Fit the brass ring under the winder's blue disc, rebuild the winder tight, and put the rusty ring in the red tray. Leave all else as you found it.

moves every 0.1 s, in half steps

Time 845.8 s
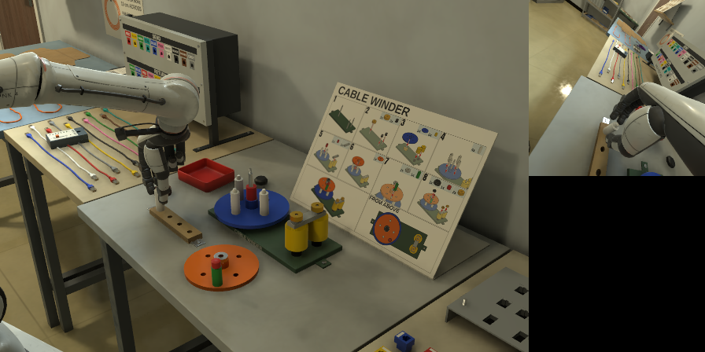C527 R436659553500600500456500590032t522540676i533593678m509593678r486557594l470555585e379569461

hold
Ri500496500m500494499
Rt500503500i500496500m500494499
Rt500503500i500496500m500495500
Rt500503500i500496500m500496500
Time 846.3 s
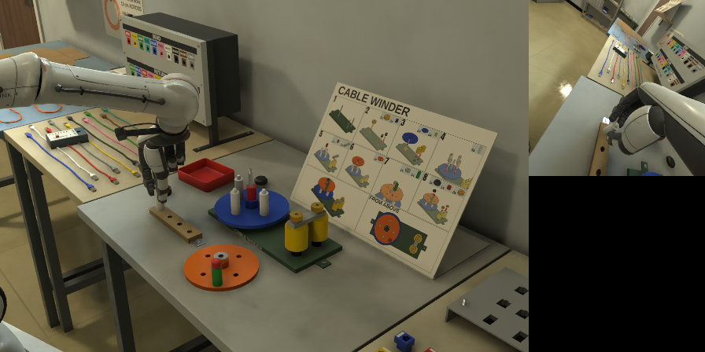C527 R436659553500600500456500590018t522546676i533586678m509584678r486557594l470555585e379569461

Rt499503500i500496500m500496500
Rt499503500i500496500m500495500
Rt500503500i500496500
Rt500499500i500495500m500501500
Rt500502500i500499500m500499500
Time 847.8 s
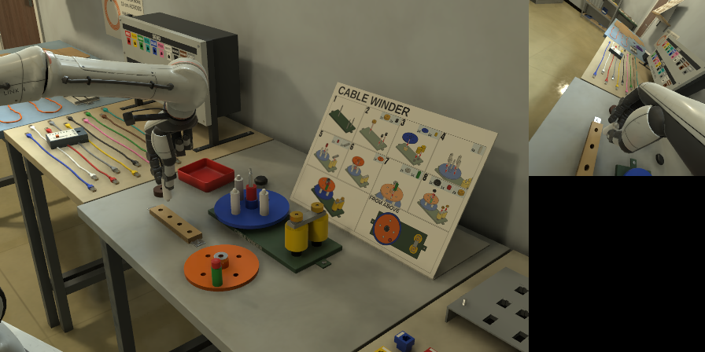C527 R443651555500600500456500590011t521549676i534582678m509580678r486558583l470558575e381569462

R573438530
R577434531500498500500t500508498r499502498l500501498
R581436527t501509498m499496498r499502499l500501499
R588442520t501510497i499495498m499495498r499502499l500501499
R594452509r500502499
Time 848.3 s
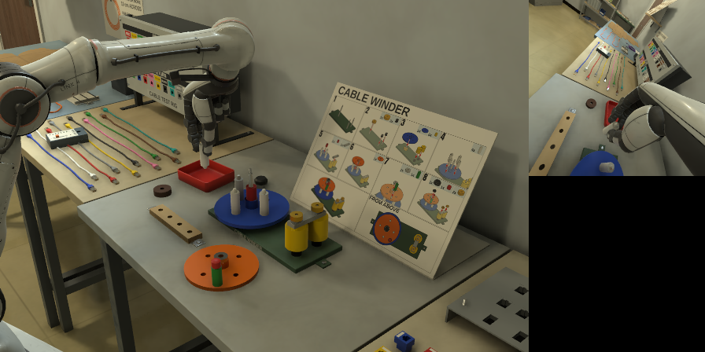C527 R465634563500600500455500589010t522549676i534582678m509579678r486560580l469559573e399576474

R600468492t501510497i498493498m500494498
R602482477
R602496467500498500500
R596512464
R580542468
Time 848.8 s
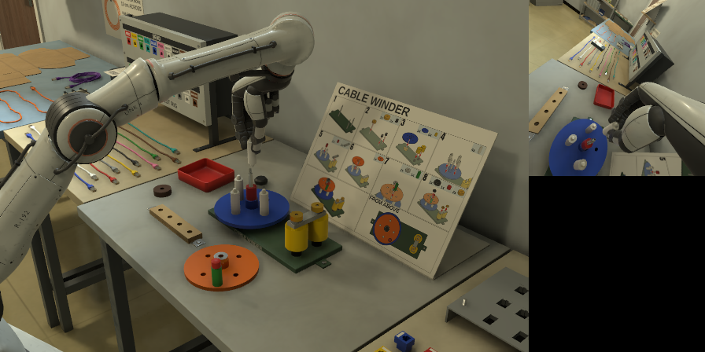C527 R493633556499600500454500589010t522549676i533582678m509579678r486561580l469559572e422591481

R553564476
R527564488500500498500
R507548495
R498524498
hold
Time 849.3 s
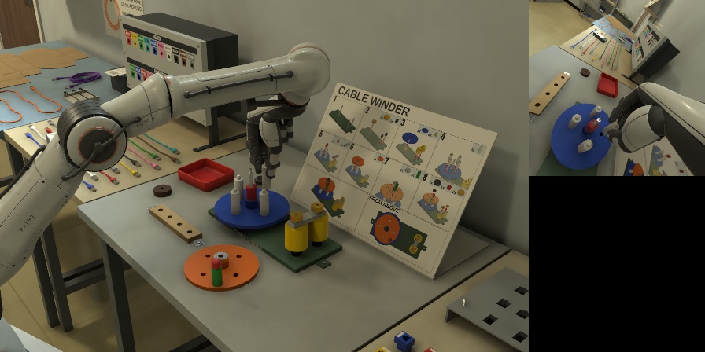C527 R498646554500600500454500589010t522549676i533582678m509579678r486561580l469559572e426594480

hold
Rt499507498i499496498m500497498
hold
Rm500497499
hold
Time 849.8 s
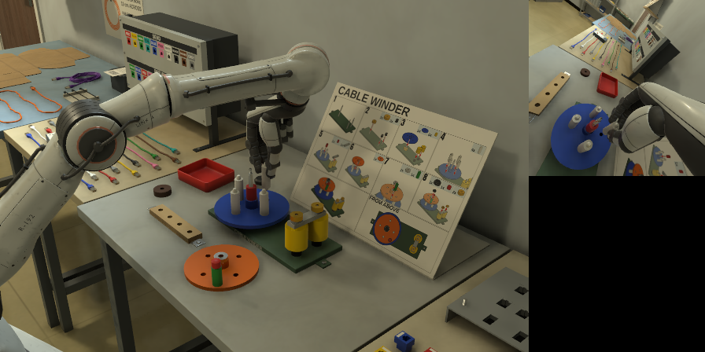C527 R498646554500600500454500589011t521549676i533582678m509579678r486561580l469559572e426594480

hold
hold
R498500500
R498504500
R498508500
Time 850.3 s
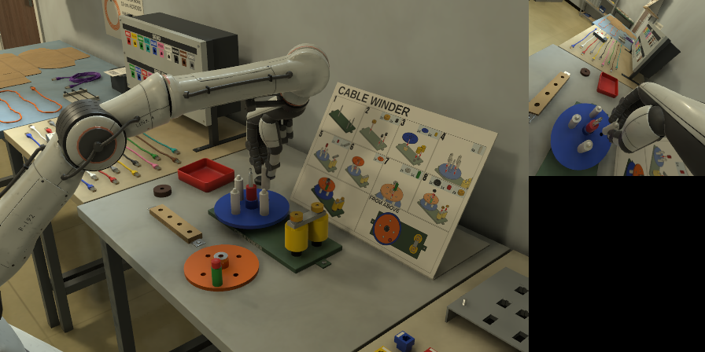C527 R498647554500600500454500589011t521549676i533582678m509579678r486561580l469559572e426594480

R500508500
R500506500
R500508500
R500508500
R500508500
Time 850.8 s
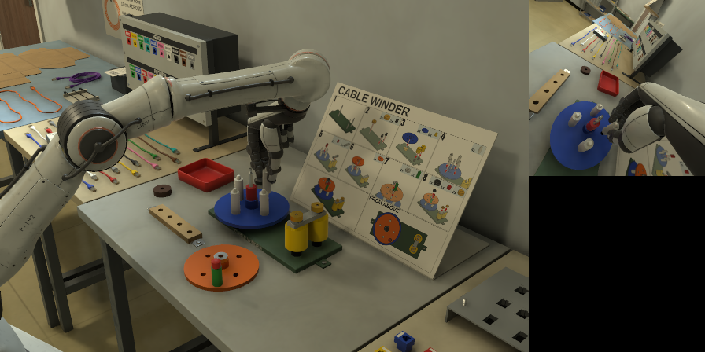C527 R498650554500600500454500589011t521549676i533582678m509579678r486561580l469559572e426594481

R498508500
R498508498
R498506498
R498504498
R498502500
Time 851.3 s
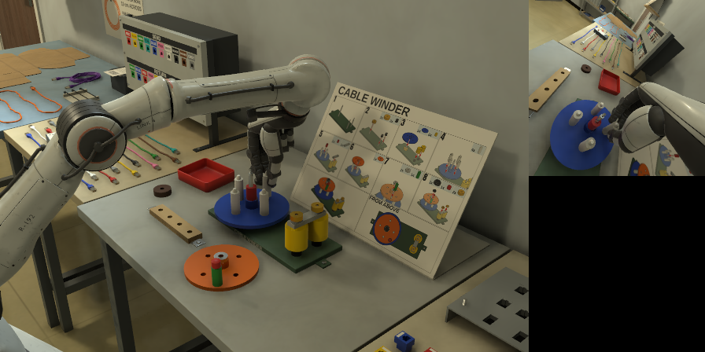C527 R498652554500600500454500589011t521549676i533582678m509579678r486561580l469559572e426594480

R498502500
hold
R498500498
R498500498
hold
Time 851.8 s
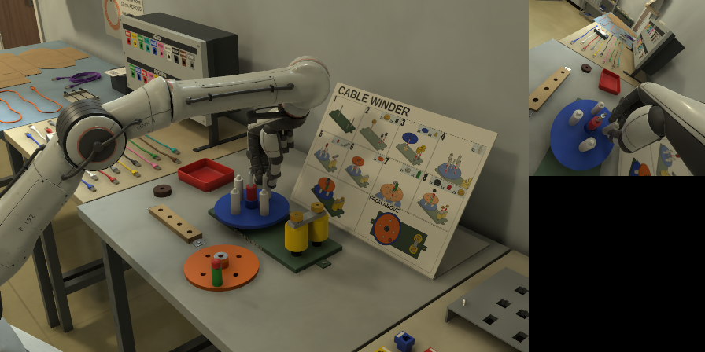C527 R498653554500600500454500589011t521549676i533582678m509579678r486561580l469559572e426594480

R500500498
R500502498
R498502498
R498502498
R498502500
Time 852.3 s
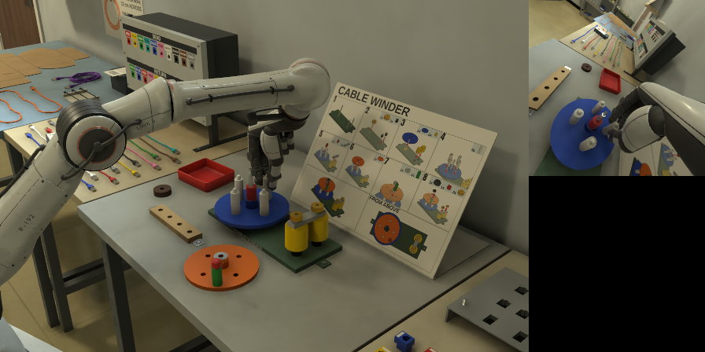C527 R498654554500600500454500589011t521549676i533582678m509579678r486561580l469559572e426594480

R498504500
hold
R498500498i500496499m500496497
hold
hold
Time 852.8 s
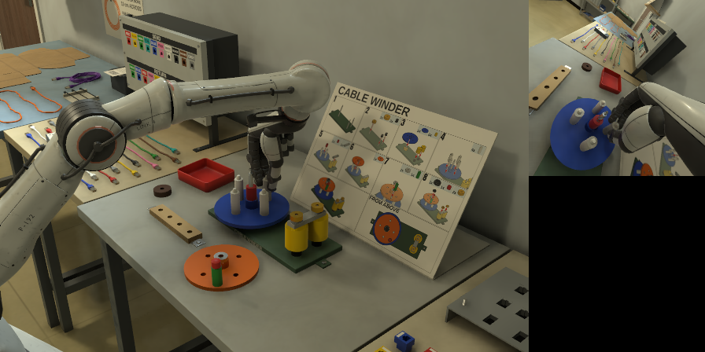C527 R498655554500600500454500589011t521549676i534582678m509579677r486561580l469559572e426594480

hold
Rt500504499i499498499m500498499
Rt500499500i499500500m500499500
Ri500501500m500501500
Rt500498500i500502500m500502500
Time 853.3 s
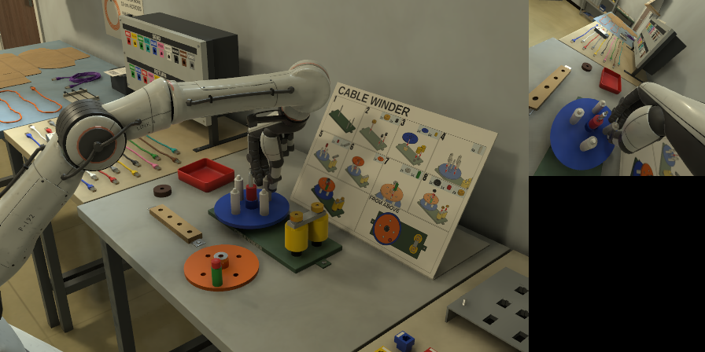C527 R498655554500600500454500589013t521547676i534583678m509580678r486561580l469559572e426594480

Rt500498500i500503500m500503500
R498494498t500497500i500503500m500503500
R498474498t500492500i500508500m500511500r500499502l501498504
R498448498t500492500i500509500m500513500r500497509l500498504
R497424494t500494500r500499507l501497508
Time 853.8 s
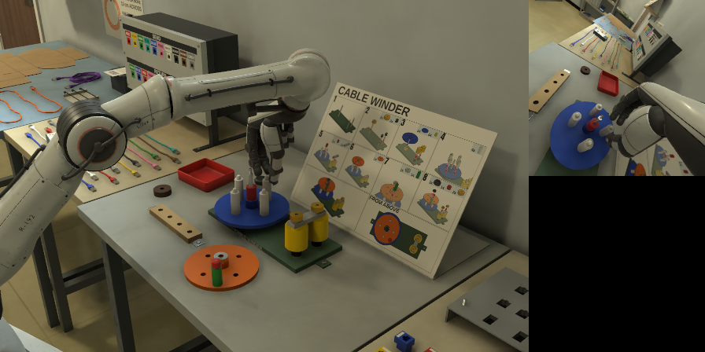C527 R498647554500600500454500589032t521539676i534593678m509593677r486559585l469557576e426594480

R492412485i500504500r500499504l500499505
R482420462500502500500r500500503l501500505
R473438437l501500502
R464460420500502500500r500500503l501500502
R461480413500504502500r500500503l500500502
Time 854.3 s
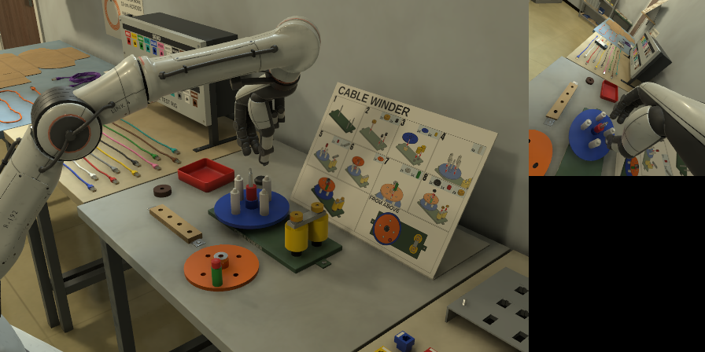C527 R492630540501600501456500590036t521538676i534595678m509595678r486558590l470556582e419586474

R460498407498504502500l500500502
R462512406498504502500r500500502
R461528413r500499502l501499501
R464542418498502500500l501499501
R467554422496504501500
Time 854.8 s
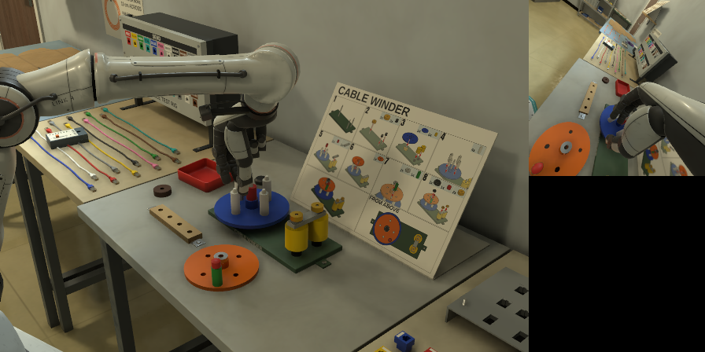C527 R484636518501600501459499591036t521538676i534595678m509595678r486558593l470556584e401574461

R469560426
R470562430498502502500
R473556435
R478544449498502502500
R485530466
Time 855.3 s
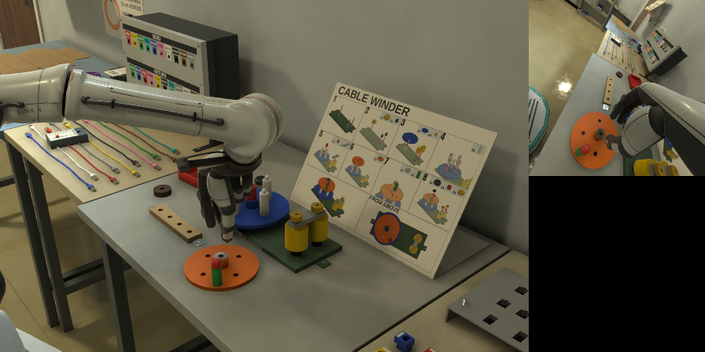C527 R476651499500600501461499592036t521538676i534595678m509595678r486557593l470555585e392571456

R492514485
hold
hold
hold
R498524498
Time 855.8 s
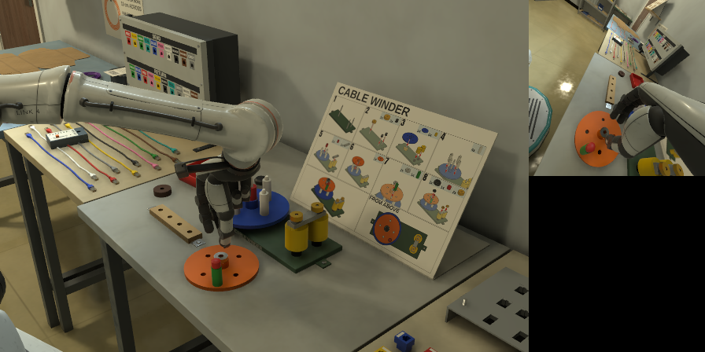C527 R475653498500600500461500592036t521538676i534595678m509595678r486557593l470555585e392571456

R498550498
R500562500
R500558500
R498544500
R498524500500500498500
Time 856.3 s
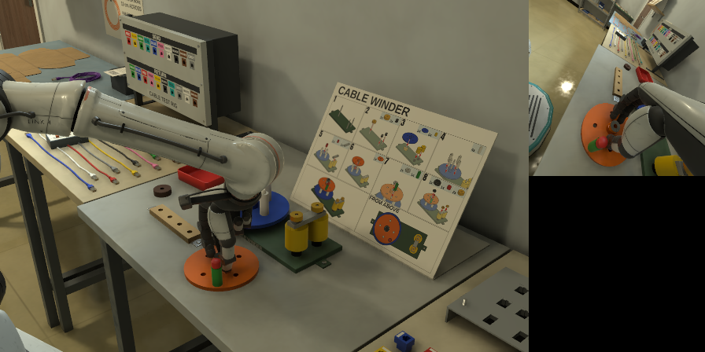C527 R475668498499600500461500592036t521538676i534595678m509595678r486557593l470555585e396572456

R498508500
hold
hold
Rt500504500i500496500m499496500
hold
Ri500496500m500496500
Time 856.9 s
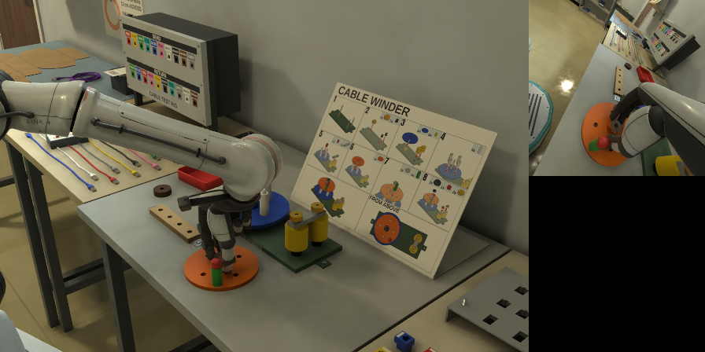C527 R475668498500600500461500592032t521539677i534592678m509592678r486557593l470555585e395572456

Rt500504500i500496500m500496500
Rt500504500i500496500m500496500
Rt500505500i500496500m500495500
Rt500505500i500495500m500501500
R500502498t500505500i499500500
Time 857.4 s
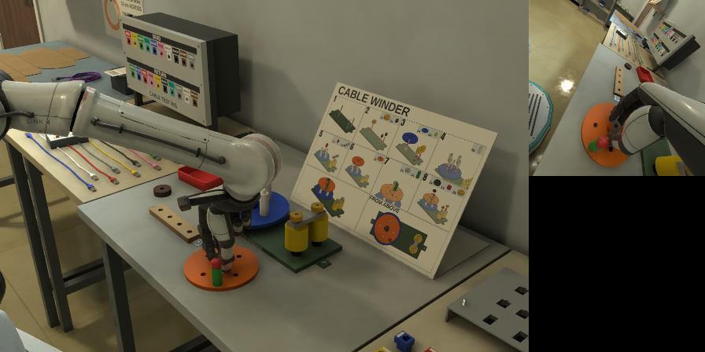C527 R475668498500600500461500592024t521543677i534588678m509589678r486557593l470555585e395572456

Rt500505500
Rt500506500
R498502500t500506500
R498500500t501506498i500496499m500497499
R498496502t502514495i499492497m500493497r500500497l500501497
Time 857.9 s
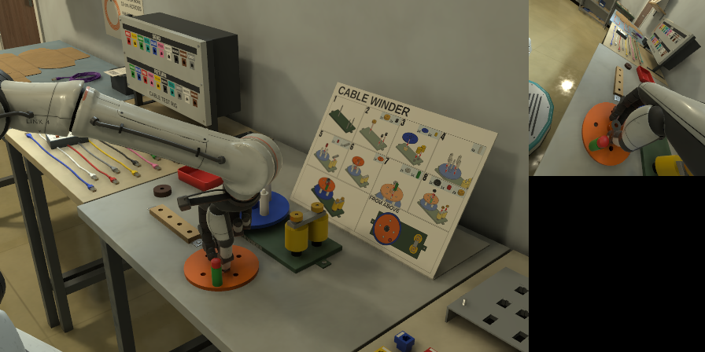C527 R475668498500600499461501592022t521547678i533589678m509591678r486557593l470555585e395572456

R498490500t503522492i498487496m500488496r500500496l501500496
R500482500t503525491i498487496m499488495r500500496l501501496
R500478500r500500496l501501496
Rr500500496l501501496
R498492498t502523492i498487496r499501496
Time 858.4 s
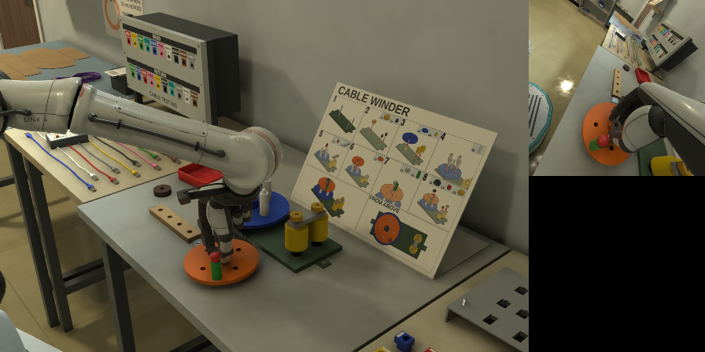C527 R475665498500600500461500592018t521549676i534588678m508589677r486557586l470557578e394571456

Rm500490496r499501496l500501497
Rr499501496l500501497
R498494500
R498474502r500501497l500501497
R501450504
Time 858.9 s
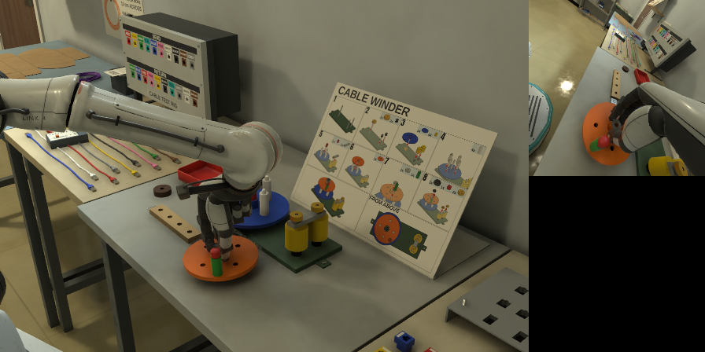C527 R475661498500600500461500592018t521549676i534588678m508589677r486558581l469558574e394571456

R504426514
R506414527500502500500r500502498l500501499
R510412543
R514418555
R517424562500502500500
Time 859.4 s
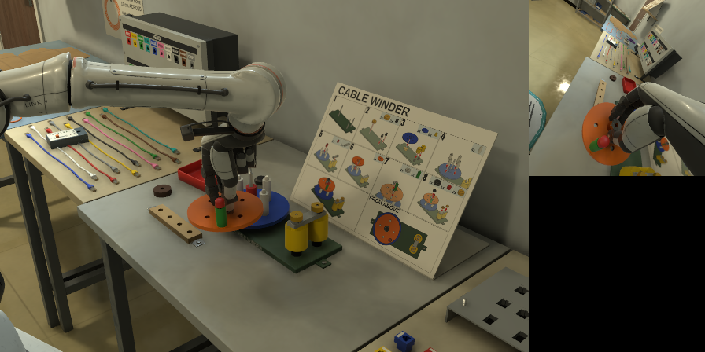C527 R479639509500600500462500593018t521549676i534588678m508589677r486560579l469560572e394571458

R518430566
R518440572502504500500
R522454580502504500500
R524478585
R525500589502504500500
